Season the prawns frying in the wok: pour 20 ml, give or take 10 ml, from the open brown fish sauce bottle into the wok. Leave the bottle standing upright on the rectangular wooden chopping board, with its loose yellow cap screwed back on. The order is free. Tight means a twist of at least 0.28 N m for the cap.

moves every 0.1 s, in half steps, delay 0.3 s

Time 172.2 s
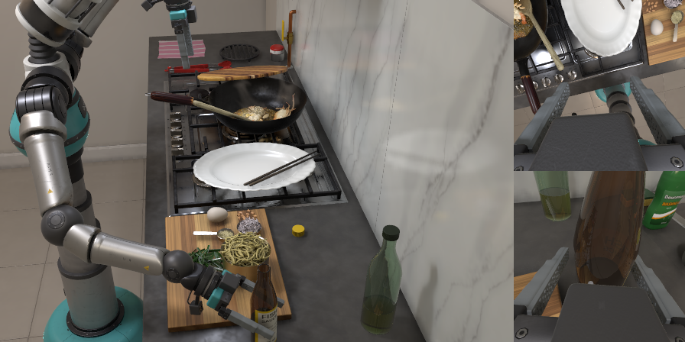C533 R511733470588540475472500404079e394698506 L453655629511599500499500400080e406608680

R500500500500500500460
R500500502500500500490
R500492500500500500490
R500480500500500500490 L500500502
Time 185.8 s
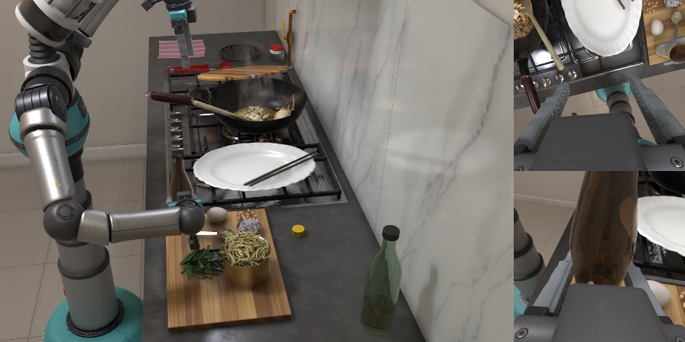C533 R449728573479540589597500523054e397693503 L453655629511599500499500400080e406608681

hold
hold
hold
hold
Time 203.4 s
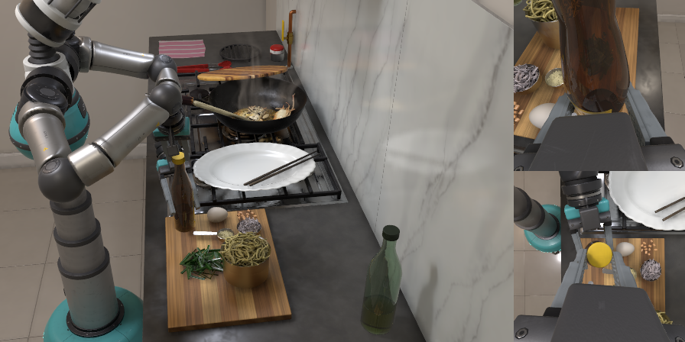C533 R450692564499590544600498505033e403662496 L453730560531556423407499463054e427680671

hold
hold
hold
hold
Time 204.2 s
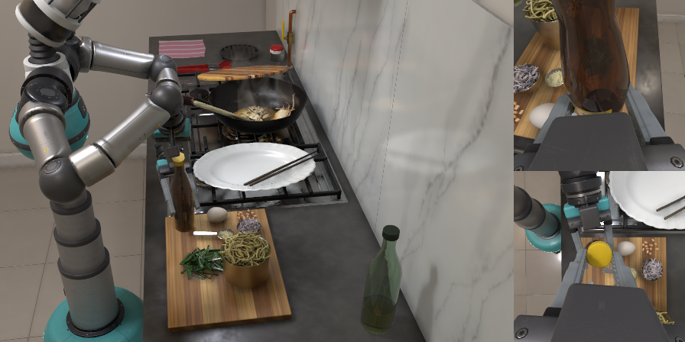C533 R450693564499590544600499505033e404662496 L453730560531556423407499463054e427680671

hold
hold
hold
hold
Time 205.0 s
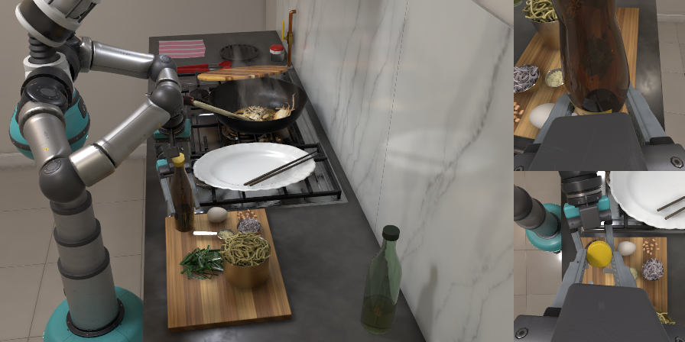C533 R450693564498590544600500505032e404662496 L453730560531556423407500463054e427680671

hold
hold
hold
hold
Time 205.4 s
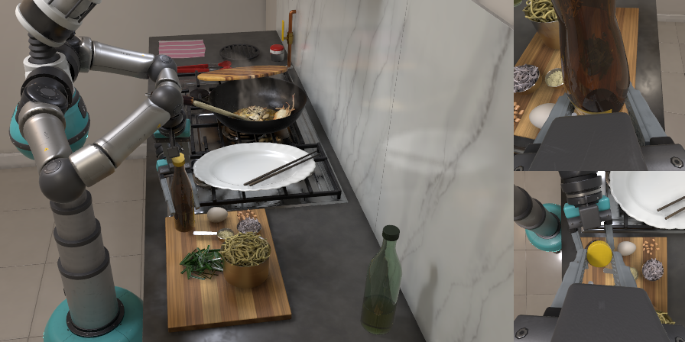C533 R450693564498590544600500505032e404662496 L453730560531556423407500463054e427680671

hold
R498504500
R498494500498500500500
R498482502498500498500
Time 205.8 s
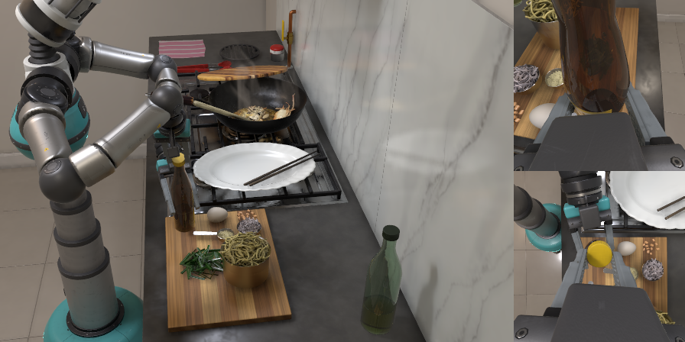C533 R450693564498590544600500505032e404662496 L453730560531556423407500463054e427680671

R501474504490500497500
R501474506478500499500
R501476506470500500500 L500500500
R501476504470500500500e560486539
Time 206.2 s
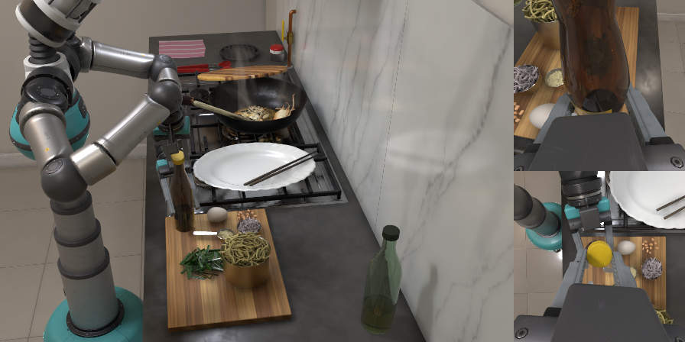C533 R450691564499591542600499505032e404662497 L453730560531556423407500463054e427680671

R500480502472500500500e549478534
R500486502478500499500e533476524
R500494502488500500500
hold
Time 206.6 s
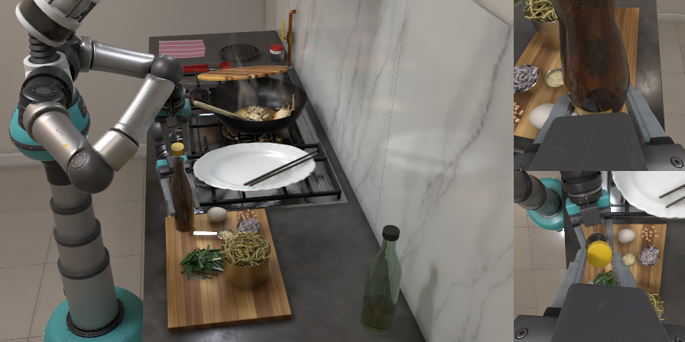C533 R450685565499598522600500505032e416662503 L453730560531556423407500463054e427680671

R498500498
hold
hold
hold
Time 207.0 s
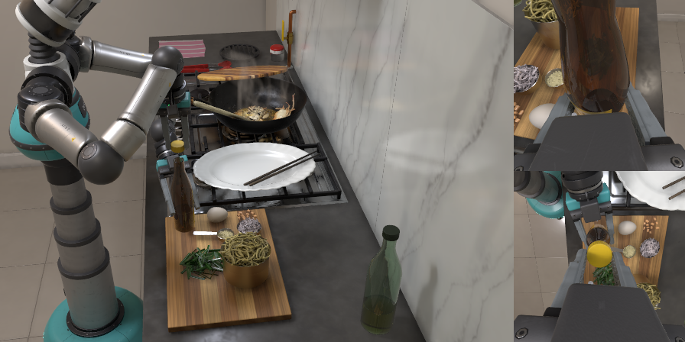C533 R450684565499599514600500505032e421658507 L453730560531556423407500463054e427680671

R500500500
hold
R500504500
R500510500
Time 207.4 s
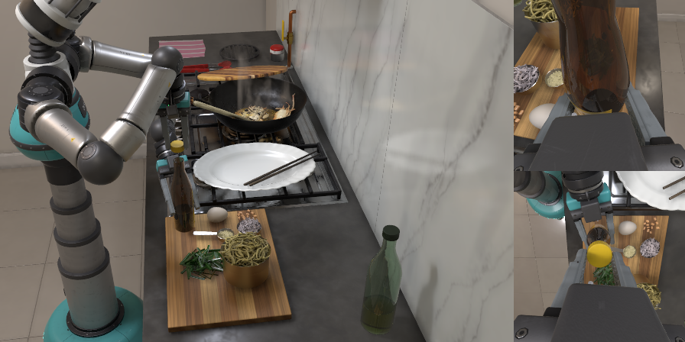C533 R450684565499599514600500505032e420658507 L453730560531556423407500463054e427680671

R500516498e493494493
R499520496e489492491
R499520496e489500491
R502522498e491504493
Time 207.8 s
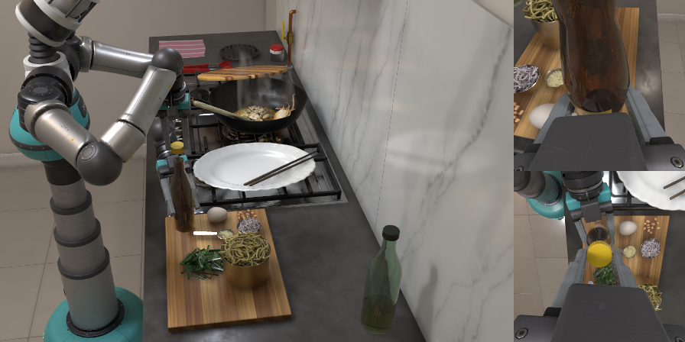C533 R450686565499599514600500505032e420659507 L453730560531556423407500463054e427680671

R502522498
R500522498
R498520500
R500516500
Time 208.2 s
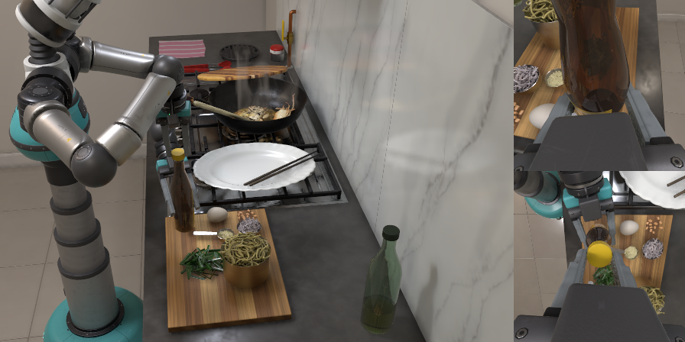C533 R450690565499599514600500505032e418658505 L453730560531556423407500463054e427680671

R500512500
hold
hold
hold
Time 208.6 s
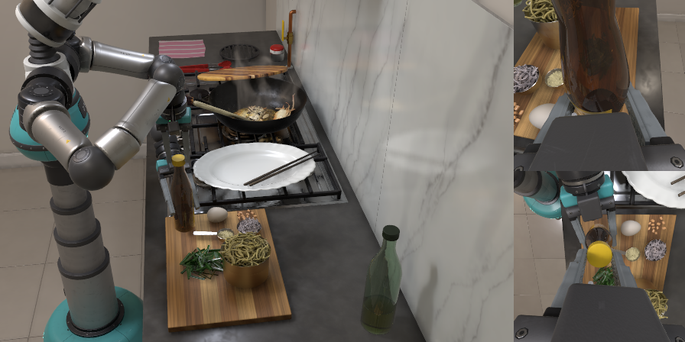C533 R450694564500599514600500505033e417660504 L453730560531556423407500463054e427680671

hold
R500504500500500502518
hold
hold
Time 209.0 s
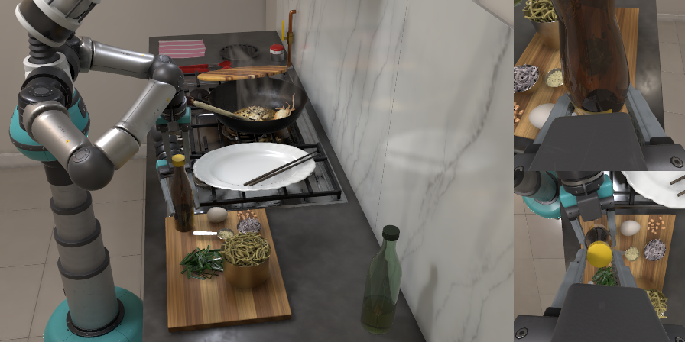C533 R450694564500599514600499505032e416660504 L453730560531556423407500463054e427680671

hold
R500500500500498500500
R498506500494482499500
R498512500486458498500
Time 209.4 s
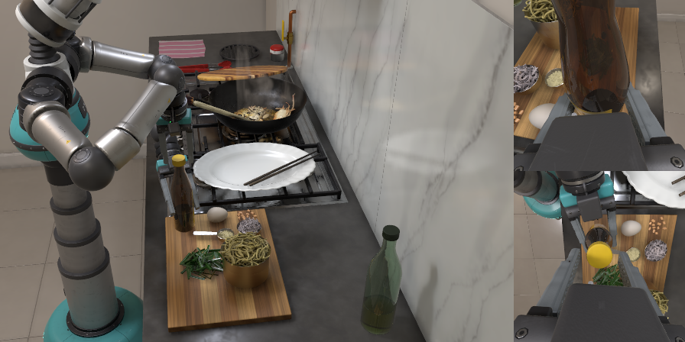C533 R450695564499599514600500505050e416660504 L453730560531556423407500463054e427680671

R498516502481438494500
R500518502483428492500e518494514
R500514500489420493500e509488509
R500504500496414497500
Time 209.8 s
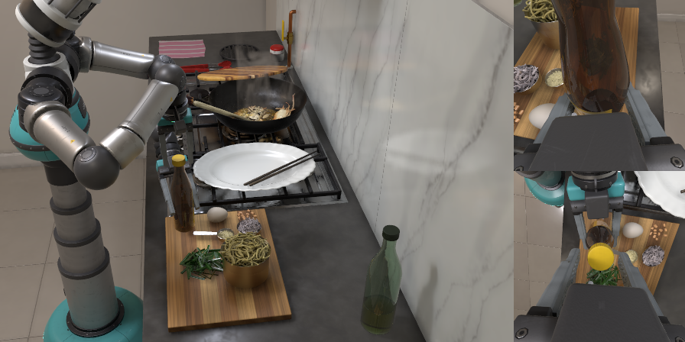C533 R450696564498600507597500526050e419660505 L453730560531556423407500463054e427680671

R500500500498412500500
R500500500498410500500
R500500500500408500500
R500500500500406500500
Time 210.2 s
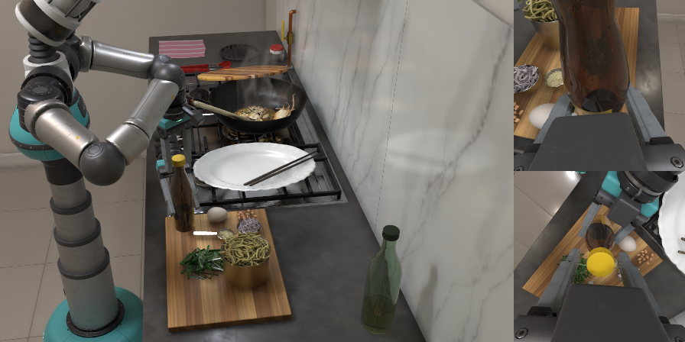C533 R450698565500600500565500576050e421660508 L453730560531556423407500463054e427680671

R500500498500408500500e495488495
R500500500500410500500
R500500500500414500500
R500500500500420500500
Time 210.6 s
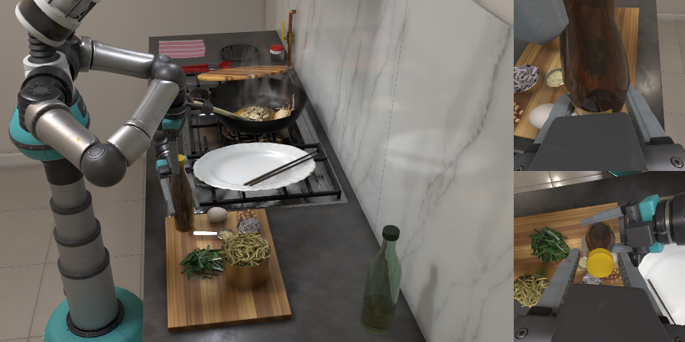C533 R450699565500600500501500600050e422661508 L453730560531556423407500463054e427680671

R500500500500428500500
R500500500500434500500
R500500500500454500500
hold
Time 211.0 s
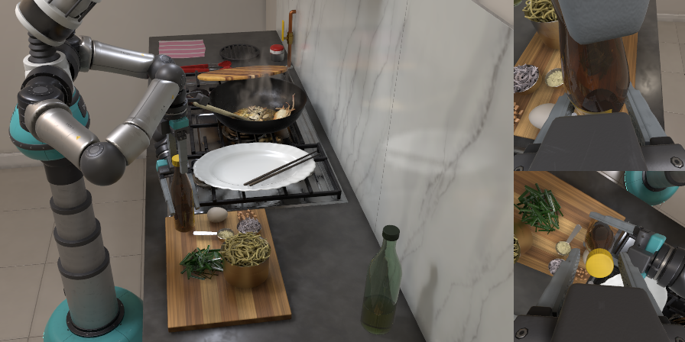C533 R450698565500600500443500582050e421660508 L453730560531556423407500463054e427680671

hold
hold
hold
R500500500500500500460
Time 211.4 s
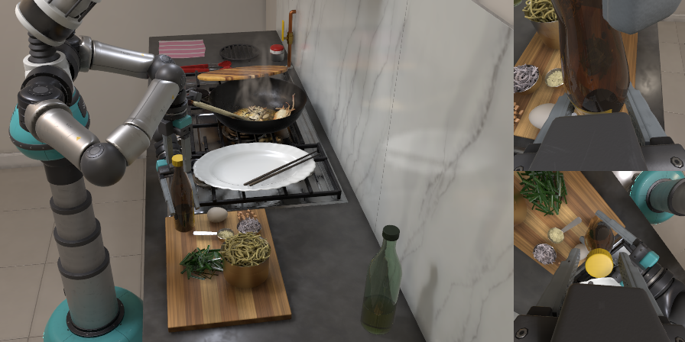C533 R450698565500600500423500564050e422660508 L453730560531556423407500463054e427680671

R500500500500500500460
R500500500500500500460
R500500500500500500462
R500500500500502500500
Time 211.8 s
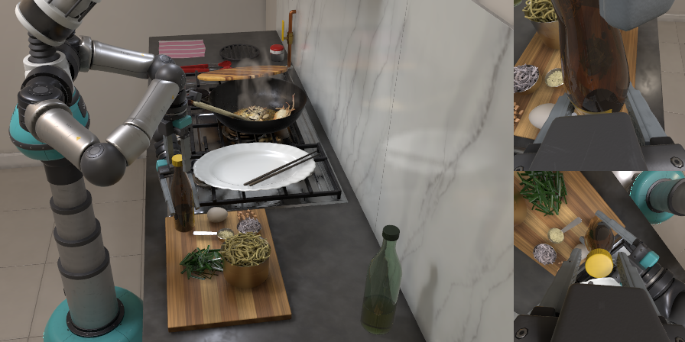C533 R450698565500600500423500564042e422660508 L453730560531556423407500463054e427680671

R500502500500532500500e497490496
R500502500500574500500
R500504500500600500500
R500504500500608500500
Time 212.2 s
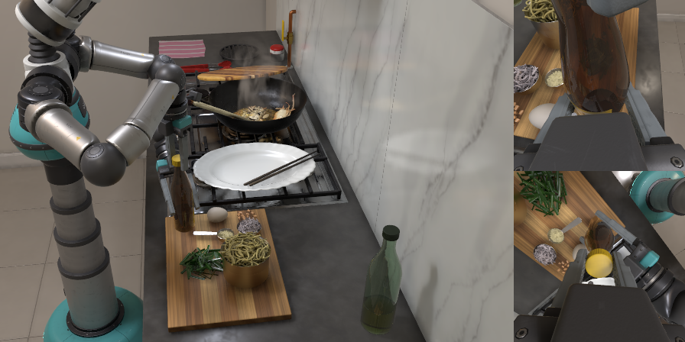C533 R450698565500600500426500567032e422660508 L453730560531556423407500463054e427680671

R500504500500608500500
R500504500500608500500
R502504500500608500500
R502504500500608500500
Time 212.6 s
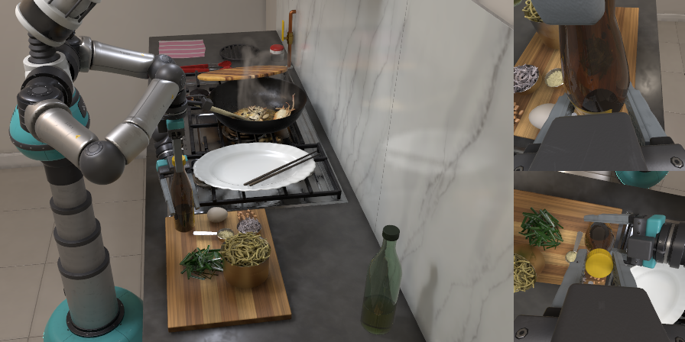C533 R450699565500600500489500599032e421659507 L453730560531556423407500463054e427680671

R502504500500608500500e500494498
R502504500500608500500
R502504500500608500500
R502504500500606500500
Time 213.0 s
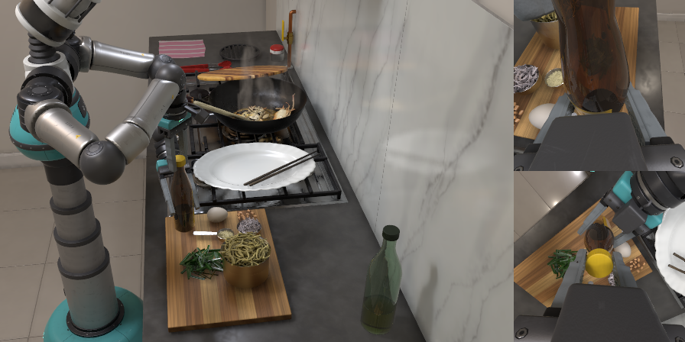C533 R450699565500600500564500577032e421659508 L453730560531556423407500463054e427680671

R502504500500608500500
R502504500500608500500e500494498
R502504498500608500500
R502504498500608500500
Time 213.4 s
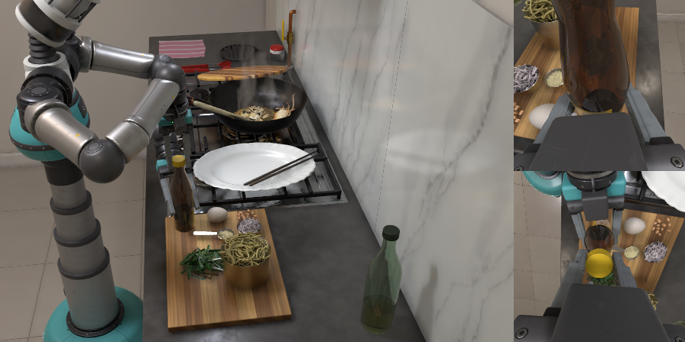C533 R450699565500600500600500509032e421658508 L453730560531556423407500463054e427680671

R502504498500608500500
R502504498500608500500
R502504498500608500500e498494498 Le500504500
R502504498500608500500
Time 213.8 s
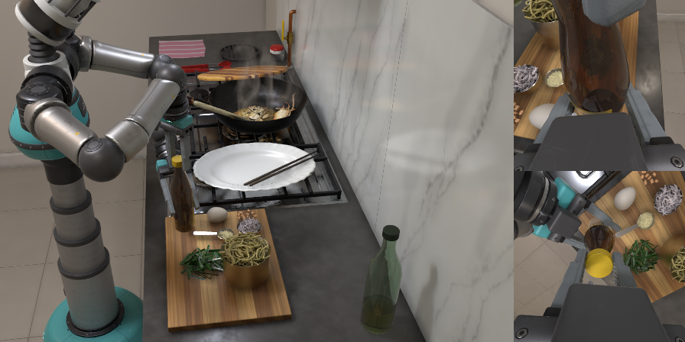C533 R450699565500600500576500435032e421657507 L453730560531556423407500463054e427680671

R501504496500608500500
R501504496500608500500
R499504496500608500500
R500504498500608500500
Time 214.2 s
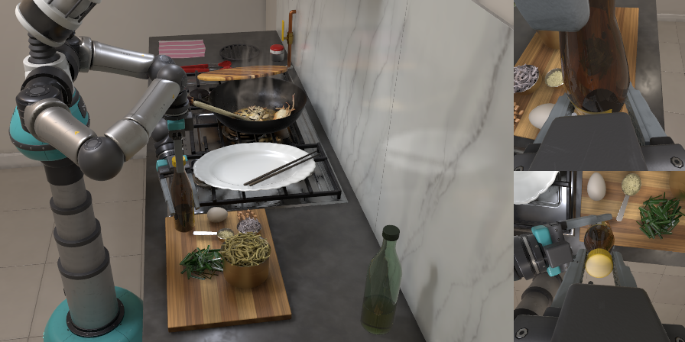C533 R450699565500600500506500400032e421656507 L453730560531556423407500463054e427680671

R500504498500610500500e496494497
R500502498500610500500
R500502498500580500500 L500500500500496500500
R500502500500538500500
